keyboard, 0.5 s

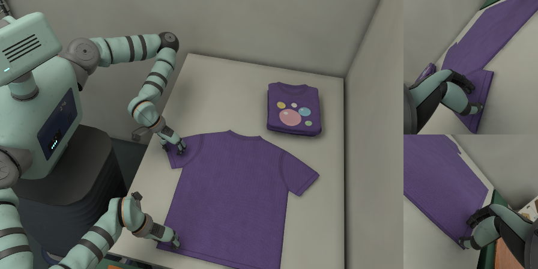R -104 999 378, 0 100 0, 97 0 -25, 30, tips 13 18 105, 18 61 105, 3 61 105. L -101 1001 712, 0 100 0, -97 0 25, 30, tips 13 -18 104, 18 -61 105, 4 -61 105. Base. Camera 1018, 0 79 62, 100 0 0

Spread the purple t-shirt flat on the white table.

R> d1 f3 L> f4 x1
